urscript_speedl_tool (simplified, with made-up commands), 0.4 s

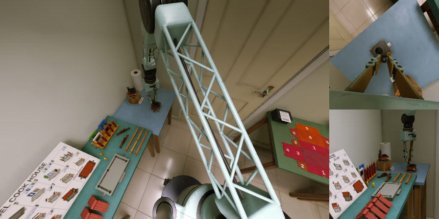R -110 832 691, 0 100 0, -91 0 -42, 29. Camera 944, 0 82 57, 100 0 0

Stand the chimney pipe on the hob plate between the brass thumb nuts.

speedl(in_tool([0.007, -0.008, -0.072, 0.00, 0.00, -0.04]), a=5)
rq_move(156)
